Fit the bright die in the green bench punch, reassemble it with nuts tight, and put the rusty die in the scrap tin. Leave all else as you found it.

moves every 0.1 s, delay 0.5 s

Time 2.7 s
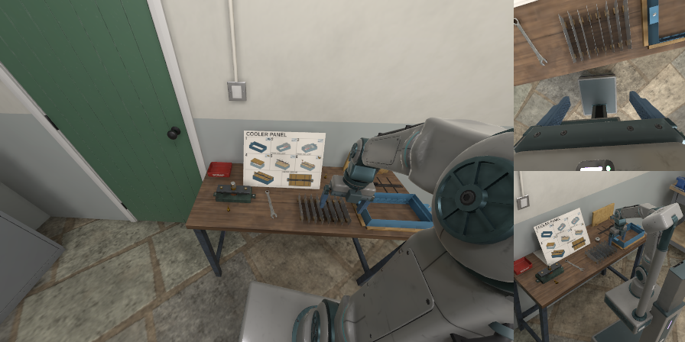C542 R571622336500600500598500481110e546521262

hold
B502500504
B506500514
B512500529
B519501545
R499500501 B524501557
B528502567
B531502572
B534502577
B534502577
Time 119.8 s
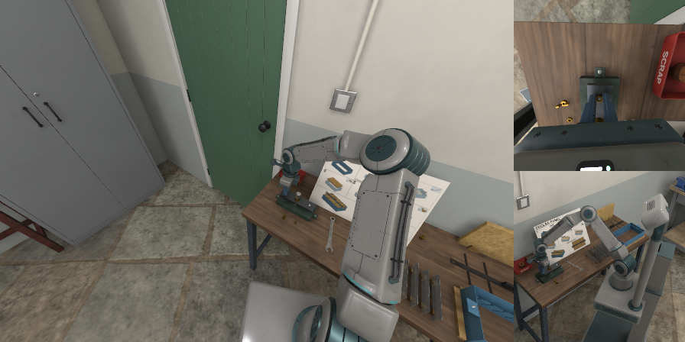C542 R537661387500600500550500587012e572556322

R500501501500559499500e481494498
R500501501500558499500
R500501501500558500500
R500501501500559500500
R500501500500559500500
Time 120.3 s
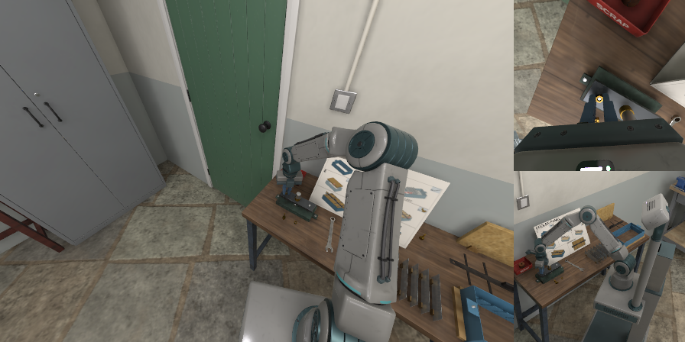C542 R537662387499600500599501490012e562551321

R501501500500558499500
R501501500500558499500e483498499
R501501500500558500500
R501501500500559500500
R501501500499559499500
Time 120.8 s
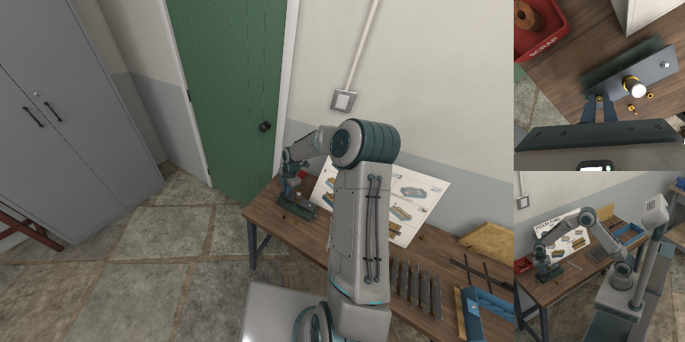C542 R537662387499600500541500409012e552548320

R501501500499558499500
R500501500500546500500
R500501500500524500500
hold
hold
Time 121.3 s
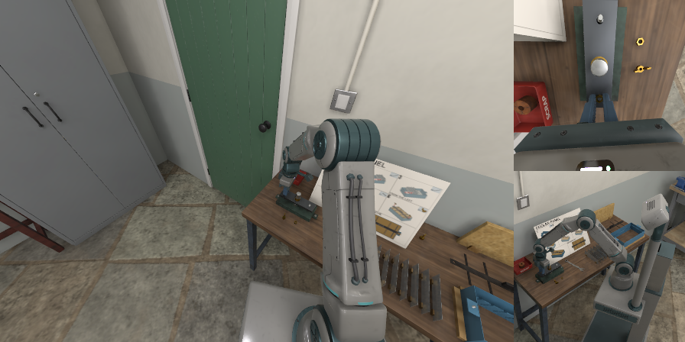C542 R537662387499600500441500419012e542547319

R501500500500499500510
hold
R500500500
hold
R500500500500496500500
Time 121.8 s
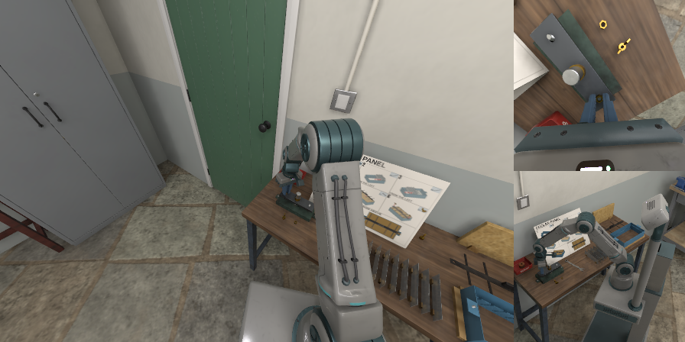C542 R537662387499600500408499460012e536547319

R500500500500477500500
R500500500500455500500e517499501
R500500500500444500500
R501500500500442500500
R500500500500441500500
R500500500500441501500
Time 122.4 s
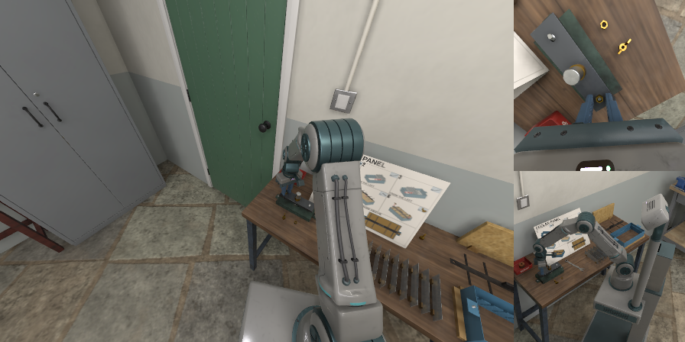C542 R537662387499600500409499459022e536547319

R500500500500442501500e522502501
R500500499500442500500
R500500499500441500500
R500500500500441501500
R500500500500442501500e523506501
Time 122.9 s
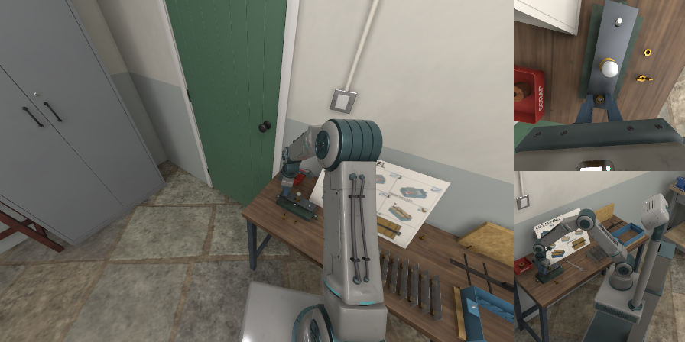C542 R537662387500600500479500402022e545547320

R500500500500442500500
R500500500500442500500
R500500500500441501500
R500500500500441501500
R500500499500442500500e522510502
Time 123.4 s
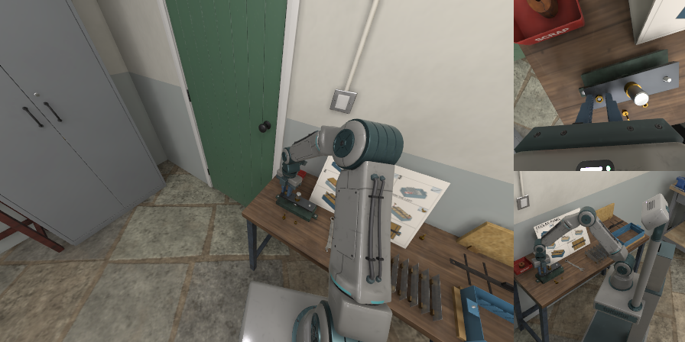C542 R537662387500600500567500426022e555549320

R500500500501442500500
R500500500500442500500
R500500500500441500500
R499500500500441501500
R501500500500442501500
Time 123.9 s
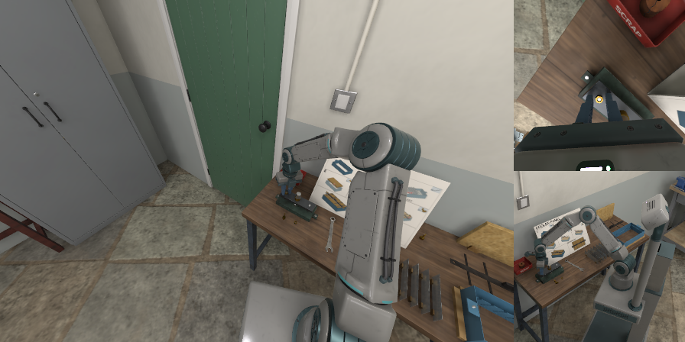C542 R537662387500600499595500532022e565552321

R501500500500442500500e521516503
R500500500501442500500
R500500500501442501500
R500500500500441500500
R500500500500441500500
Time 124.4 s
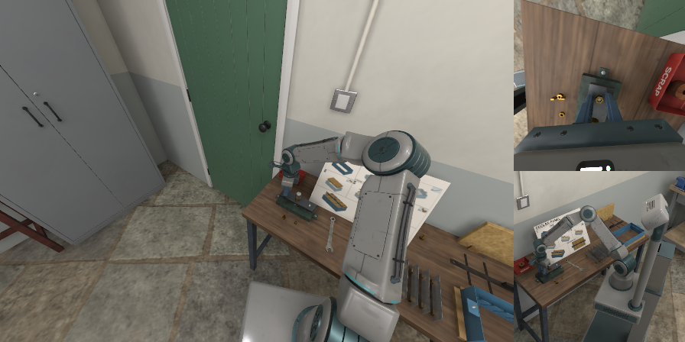C542 R537662387500600500520500598022e576558322

R499500500500441500500e515518503
R500500500500442500500
R500500500500442500500
R500500500500446501500
R500500500500465501500e509512501
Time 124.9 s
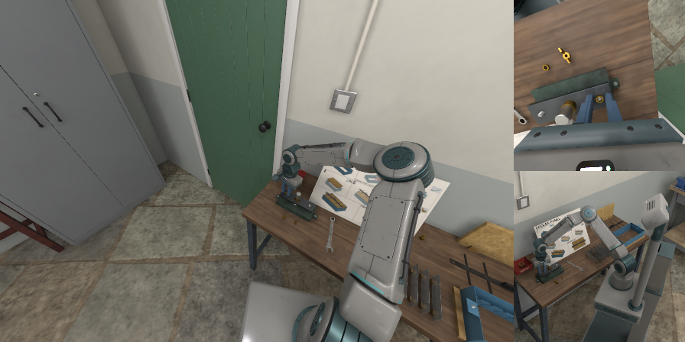C542 R537662387499600500433500574022e585566323

R500500500501486500500
hold
R500500500500500500478
hold
R500500500
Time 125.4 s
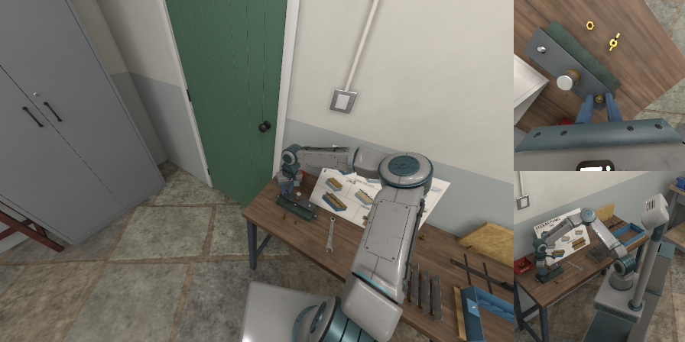C542 R537662387500600499404500471022e592574324

hold
R500500500500504500500
R500500500500523500500
R500500500500544500500
R500500500500556500500e489486498
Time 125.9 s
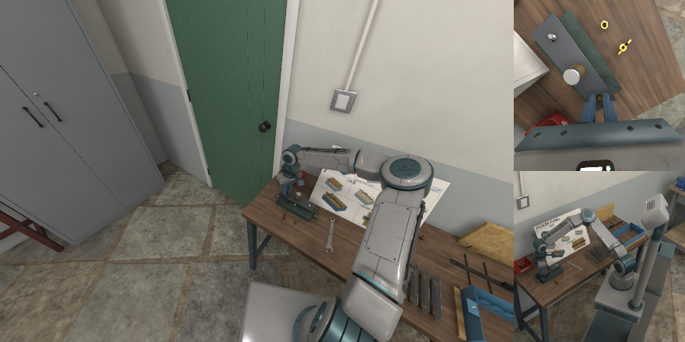C542 R537662387500600500409500459012e592575325

R500500500499559500500
R500500500499559500500
R500500500500558499500e485484498
R500500500500558499500
R500500500500559500500
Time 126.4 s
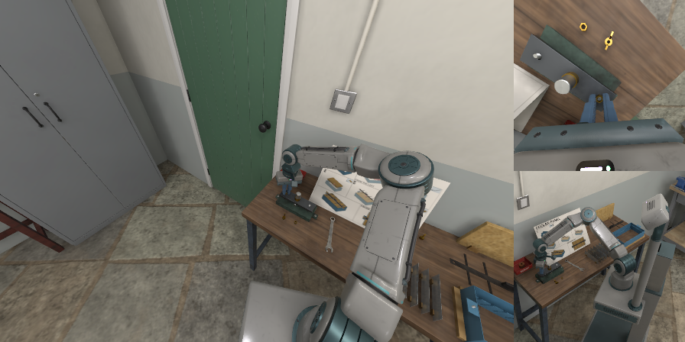C542 R537662387500600500401500489012e591572324

R500501500499559500500
R500501500499558500500e482486499
R500501500499558499500
R500501500500559499500e482488499
R500501500500559499500
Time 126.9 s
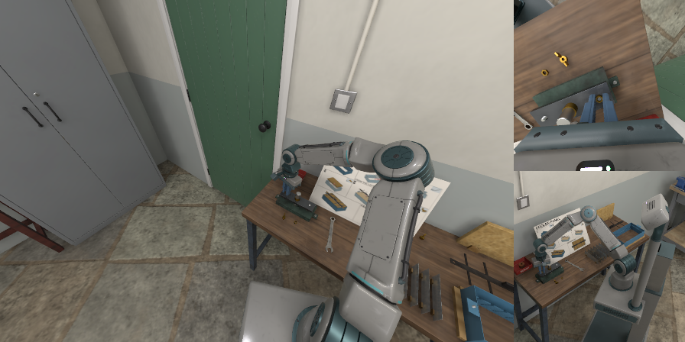C542 R537662387500600500441500581012e584564323

R500501500500558500500
R500501500499558500500
R500501500499559500500
R500501500500559500500
R500501500500558499500e481493498
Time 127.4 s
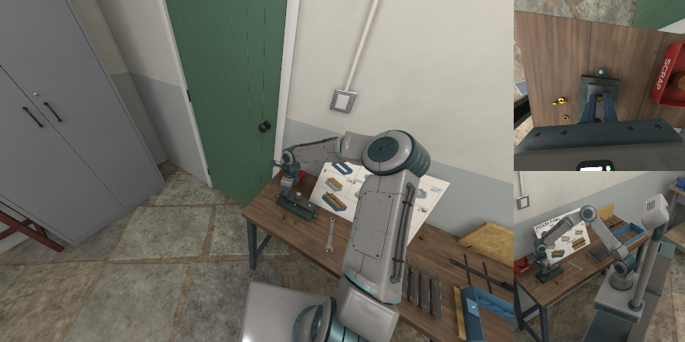C542 R537662387500600500550500587012e574557322

R500501500499558499500
R500501500499558500500
R500501500500559500500
R500501500500559500500
R500501500500558499500
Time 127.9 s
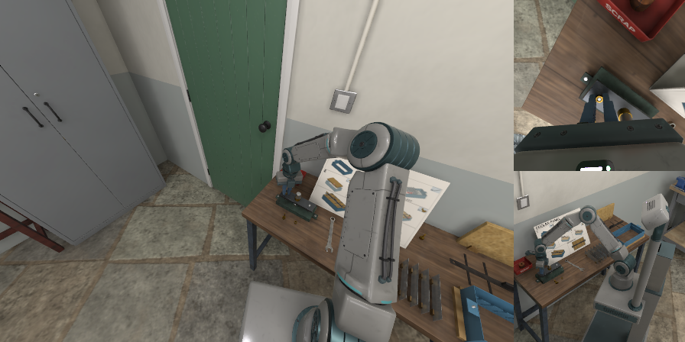C542 R537662387500600500600500500012e563551321

R500501500500558499500e482497500
R500501500500558500500
R500501500500558500500
R500501500499559500500
R500501500499559500500
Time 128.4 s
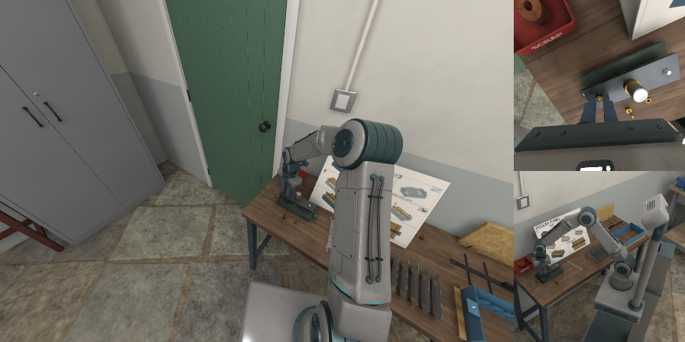C542 R537662387499600500550500413012e553548320

R500501500500558499500
R500501500500554499500e483501499
R500501500500535500500
R500500500500514500500
hold
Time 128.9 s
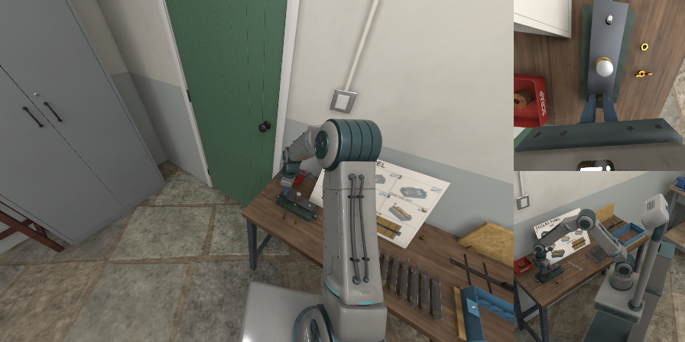C542 R537662387499600500459500409012e543547319

hold
R500500500500500500510
hold
hold
hold
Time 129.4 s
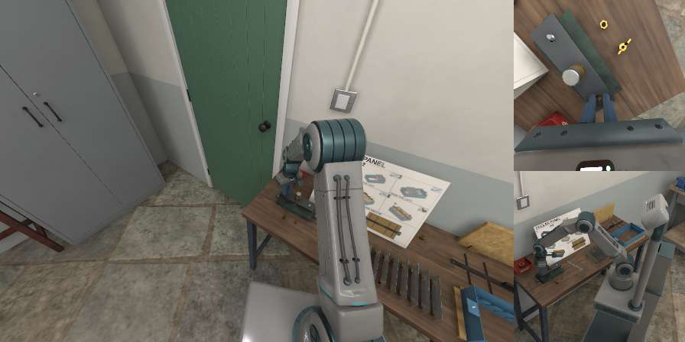C542 R537662387500600500409500459012e537547319

R500500500500496500500
R500500500500476500500
R500500500500455500500
R501500500500444500500
R501500500500442500500
R500500500500442500500
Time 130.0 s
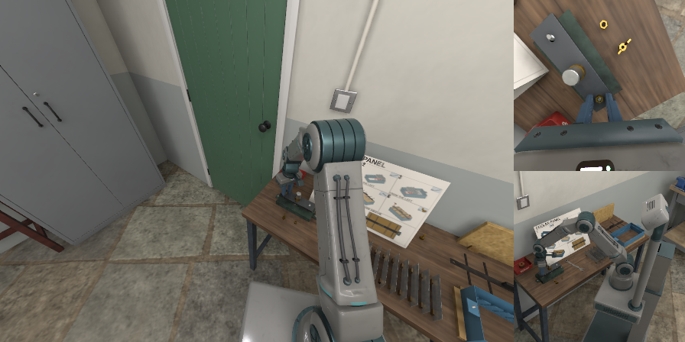C542 R537662387500600500409500459022e537547319

R500500500500442501500e523502502
R500500500500441501500
R501500500500441501500
R500500500500442500500
R500500500500442500500
